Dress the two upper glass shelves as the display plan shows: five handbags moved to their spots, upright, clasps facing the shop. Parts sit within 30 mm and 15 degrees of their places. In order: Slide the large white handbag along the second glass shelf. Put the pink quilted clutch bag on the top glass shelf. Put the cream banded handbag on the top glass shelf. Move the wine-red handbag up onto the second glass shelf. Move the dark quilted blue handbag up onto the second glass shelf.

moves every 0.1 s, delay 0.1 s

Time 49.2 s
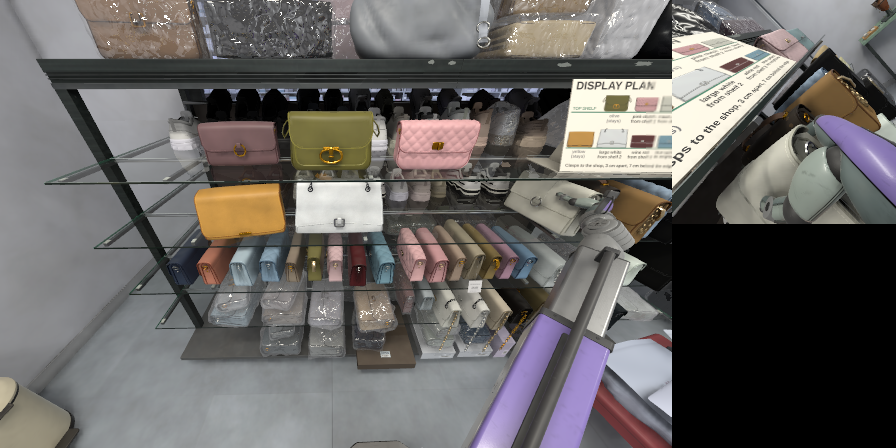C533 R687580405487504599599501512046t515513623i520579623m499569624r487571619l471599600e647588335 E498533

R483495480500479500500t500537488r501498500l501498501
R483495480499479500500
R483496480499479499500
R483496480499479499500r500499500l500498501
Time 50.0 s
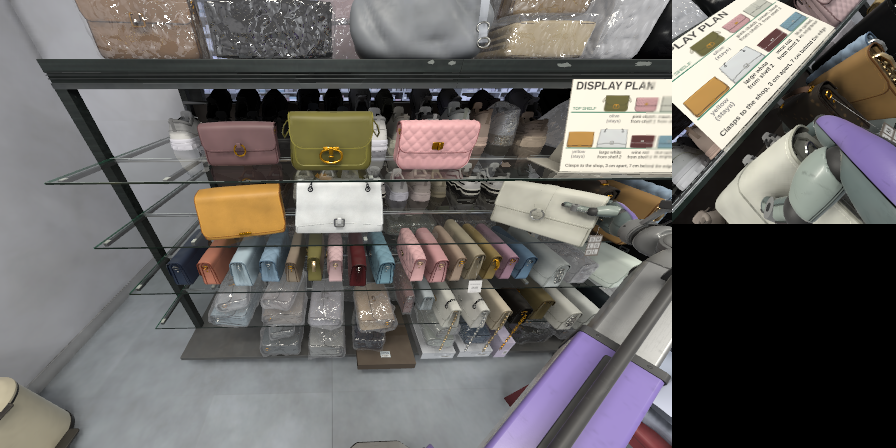C533 R672577390437508578578501563046t514513623i520578623m500570624r487571620l472596602e662584321 E498533

R483490479499479498500i499497500m504472488r500499500
R483488479499479498500t501537488i499498500m501473488r500495499l500498501
R484486479499479499500
R483481480499479500500t502537488m502472488r500497499
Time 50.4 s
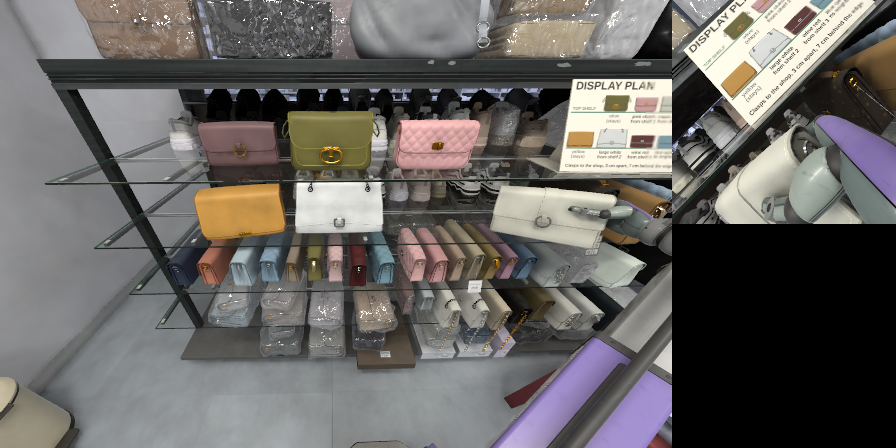C533 R665574381419511558558500581046t513513623i519578623m503570625r487572620l472593603e669579318 E498533

R482473481500479502500
R482463485501480505500t503537488m504471487l500499501
R483453490502483508500
R483446497502487510500t503537488m506471487l501498501
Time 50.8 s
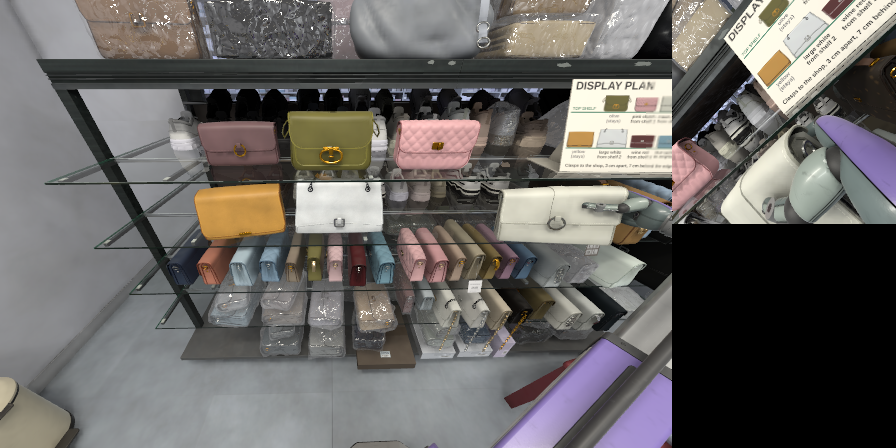C533 R658563374407508535535500594046t513513623i519578623m500570624r486571619l471592603e674569320 E498533

R484442502501491511500m504472488r501497500
R485443509501495511500
R486444515502499510500m502472488l500498501
R487452525502505508500m507471486r501502500
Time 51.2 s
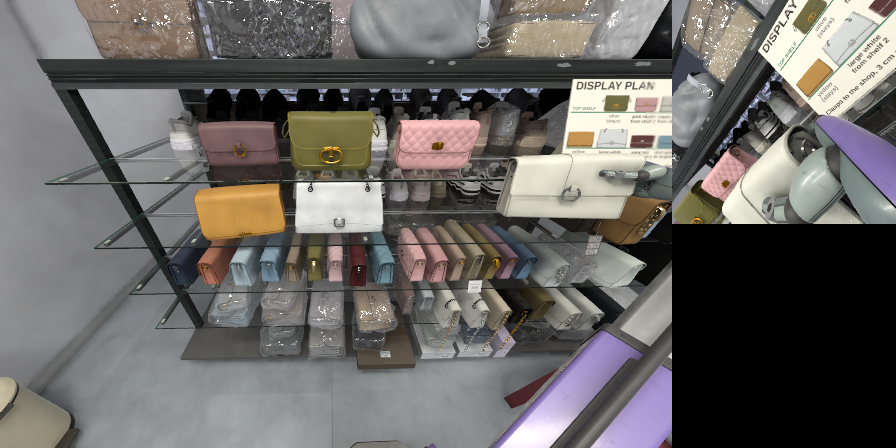C533 R652543375403497525525502597046t512513623i519579623m498569624r487570619l472590604e674558324 E498533

R488464535502511504500
R490479542502517500500m505471487r500501500l499498501
R492492545501520498500m500473489r500494499
R493502540500519497500
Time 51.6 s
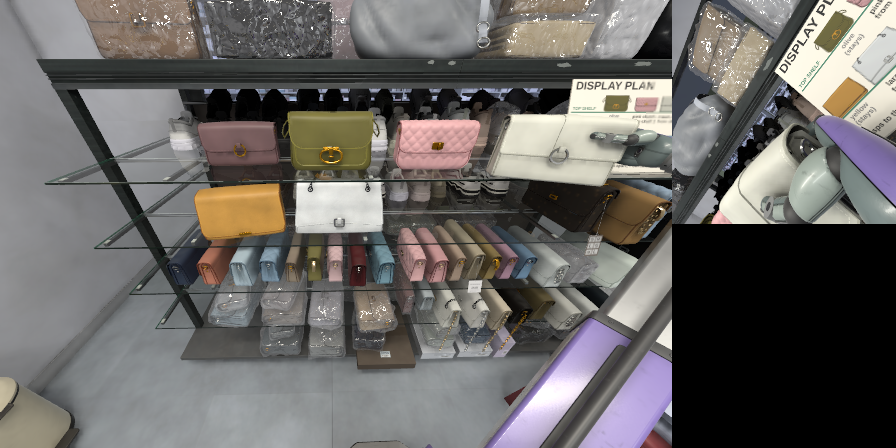C533 R649529388407491536536501593046t514513623i519578623m506570625r487573619l472589604e666548332 E498533

R493509533499515496500r501497500l500498501
R494511523498511496500i500497500m504471486r500501500
R497512512496507495500r500504500l501498501
R498509505496503495500t498520497i500498500m502485495r500502500l501499500
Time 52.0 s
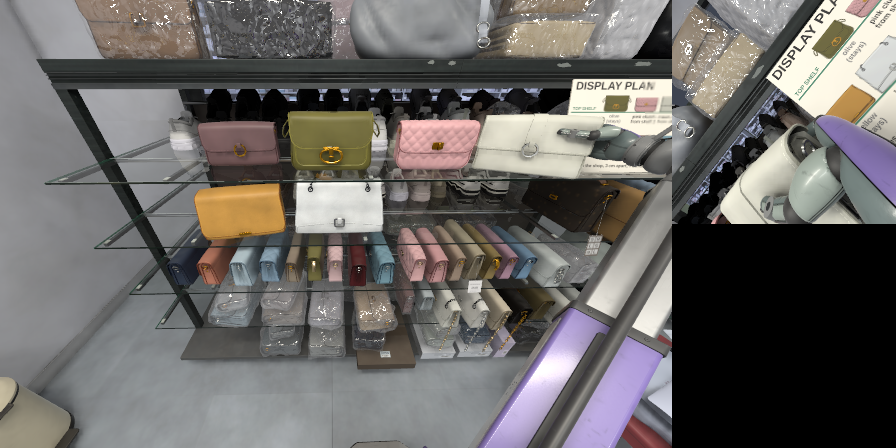C533 R647532403416497555555499584046t515513623i519579623m506570625r487572619l471586605e655549338 E498533

R500504500t498500500i500501500m493498500r500498500l500501500
Rt497500500m492500500r500498500
R501502500499501499500t497500499i500502500m496500499r500499500l499502499
Rt498500499m499500499l499502499
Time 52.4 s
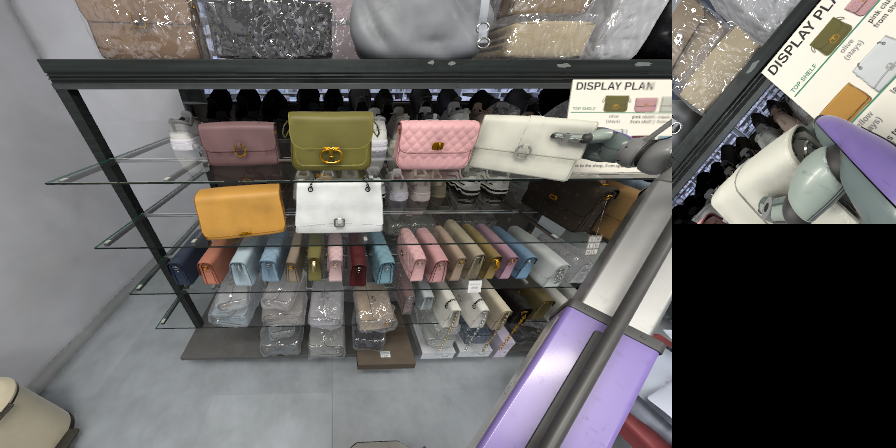C533 R647533403417501556556500583050t516511623i519579623m502572625r487572620l471587605e655548339 E498533

Ri499502500m499500499r500501500
R500501499t498496499i499506499m498504499r500505500l500504498
Rt499495499i500513498m500510498r500508500l501506497
Rt499494499i502519496m501511498r501510501l501508497
